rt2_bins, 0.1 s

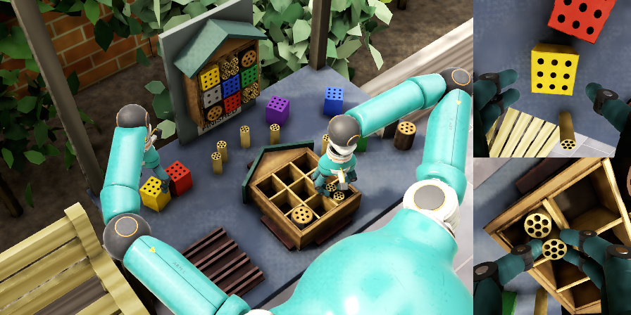R 345 -213 85, 8 -3 -100, 50 87 1, 17, tips 0 -17 145, 12 16 146, -12 18 147. L 652 144 98, 1 0 -100, -92 -39 -1, 72, tips 0 45 145, 12 -44 147, -12 -43 147. Base. Camera -215 451 1222, 54 -36 -76, -61 -79 -5

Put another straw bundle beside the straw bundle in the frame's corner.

0 128 128 128 128 128 128 248 128 125 129 128 130 128 128 131 129 128 128 128 128 128 128 109 128 128 128 128 128 128 128 128 128 128 128 128
